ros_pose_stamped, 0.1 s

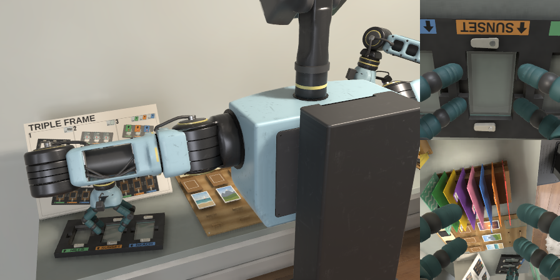R 372 -350 250, 3 28 -96, -99 17 2, 45, tips 19 -31 115, 19 30 114, -19 30 114, -19 -30 114. L 361 420 27, -14 3 -99, 26 97 -1, 45, tips 19 31 115, 19 -31 114, -19 -30 115, -19 31 114. Base. Camera -619 423 726, 86 -27 -42, -32 -95 -5
right_pose: {position: {x: 0.3717, y: -0.3501, z: 0.2495}, orientation: {x: -0.636, y: 0.758, z: 0.099, w: 0.105}}
right_gripper: {position: 0.0449}
right_thumb: {thumb_x: 0.0186, thumb_y: -0.0309, thumb_z: 0.1148}
right_index: {index_x: 0.0186, index_y: 0.0302, index_z: 0.1142}
right_middle: {middle_x: -0.0186, middle_y: 0.0302, middle_z: 0.1142}
right_ring: {ring_x: -0.0186, ring_y: -0.0302, ring_z: 0.1142}
left_pose: {position: {x: 0.3607, y: 0.4200, z: 0.0267}, orientation: {x: -0.131, y: -0.989, z: -0.006, w: 0.071}}
left_gripper: {position: 0.0451}
left_thumb: {thumb_x: 0.0186, thumb_y: 0.0308, thumb_z: 0.1148}
left_index: {index_x: 0.0186, index_y: -0.0305, index_z: 0.1144}
left_middle: {middle_x: -0.0186, middle_y: -0.0303, middle_z: 0.1146}
left_ring: {ring_x: -0.0186, ring_y: 0.0306, ring_z: 0.1145}
base: {forward: 0.0000, left: 0.0000, turn_left: 0.000}

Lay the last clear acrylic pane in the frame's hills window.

right_pose: {position: {x: 0.3837, y: -0.3036, z: 0.2359}, orientation: {x: -0.855, y: 0.501, z: 0.074, w: 0.114}}
right_gripper: {position: 0.0452}
right_thumb: {thumb_x: 0.0186, thumb_y: -0.0310, thumb_z: 0.1149}
right_index: {index_x: 0.0186, index_y: 0.0304, index_z: 0.1141}
right_middle: {middle_x: -0.0186, middle_y: 0.0304, middle_z: 0.1141}
right_ring: {ring_x: -0.0186, ring_y: -0.0304, ring_z: 0.1141}
left_pose: {position: {x: 0.3608, y: 0.4202, z: 0.0266}, orientation: {x: -0.131, y: -0.989, z: -0.006, w: 0.071}}
left_gripper: {position: 0.0452}
left_thumb: {thumb_x: 0.0186, thumb_y: 0.0301, thumb_z: 0.1151}
left_index: {index_x: 0.0186, index_y: -0.0307, index_z: 0.1143}
left_middle: {middle_x: -0.0186, middle_y: -0.0300, middle_z: 0.1150}
left_ring: {ring_x: -0.0186, ring_y: 0.0308, ring_z: 0.1144}
